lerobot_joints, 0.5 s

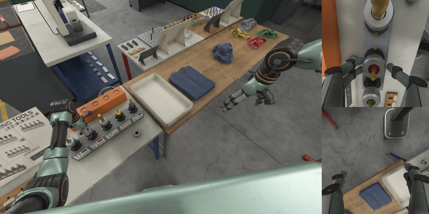R joints -17 116 122 -77 61 123, 394 -396 420, 0 0 -100, 0 100 0, 126, tips 0 -75 146, 12 74 147, -12 74 147. L joints 18 16 79 15 -97 30, 511 352 165, 0 0 -100, -84 -54 0, 51, tips 0 35 145, 12 -33 146, -12 -34 146. Torso joints 924. Base. Camera 125 -12 875, 56 -9 -82, -16 -99 0
{"right_j1.pos": -17.4, "right_j2.pos": 116.3, "right_j3.pos": 122.4, "right_j4.pos": -77.0, "right_j5.pos": 61.3, "right_j6.pos": 123.2, "right_grip.pos": 100, "right_thumb_x.pos": 0.0, "right_thumb_y.pos": -74.9, "right_thumb_z.pos": 145.6, "right_index_x.pos": 11.5, "right_index_y.pos": 73.7, "right_index_z.pos": 146.7, "right_middle_x.pos": -11.5, "right_middle_y.pos": 73.7, "right_middle_z.pos": 146.7, "left_j1.pos": 18.0, "left_j2.pos": 16.1, "left_j3.pos": 78.7, "left_j4.pos": 15.2, "left_j5.pos": -97.1, "left_j6.pos": 29.7, "left_grip.pos": 40, "left_thumb_x.pos": 0.0, "left_thumb_y.pos": 34.5, "left_thumb_z.pos": 145.1, "left_index_x.pos": 11.5, "left_index_y.pos": -33.3, "left_index_z.pos": 146.2, "left_middle_x.pos": -11.5, "left_middle_y.pos": -33.6, "left_middle_z.pos": 146.5, "t1.pos": 924.1, "forward.pos": 0.0, "left.pos": 0.0, "turn_left.pos": 0.0}

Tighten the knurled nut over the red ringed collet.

{"right_j1.pos": -17.3, "right_j2.pos": 116.3, "right_j3.pos": 122.5, "right_j4.pos": -77.0, "right_j5.pos": 61.4, "right_j6.pos": 123.2, "right_grip.pos": 100, "right_thumb_x.pos": 0.0, "right_thumb_y.pos": -74.9, "right_thumb_z.pos": 145.6, "right_index_x.pos": 11.5, "right_index_y.pos": 73.6, "right_index_z.pos": 146.8, "right_middle_x.pos": -11.5, "right_middle_y.pos": 73.6, "right_middle_z.pos": 146.8, "left_j1.pos": 18.1, "left_j2.pos": 16.0, "left_j3.pos": 78.7, "left_j4.pos": 15.4, "left_j5.pos": -97.0, "left_j6.pos": 93.9, "left_grip.pos": 41, "left_thumb_x.pos": 0.0, "left_thumb_y.pos": 34.1, "left_thumb_z.pos": 145.1, "left_index_x.pos": 11.5, "left_index_y.pos": -33.5, "left_index_z.pos": 146.2, "left_middle_x.pos": -11.5, "left_middle_y.pos": -33.4, "left_middle_z.pos": 146.5, "t1.pos": 924.1, "forward.pos": 0.0, "left.pos": 0.0, "turn_left.pos": 0.0}
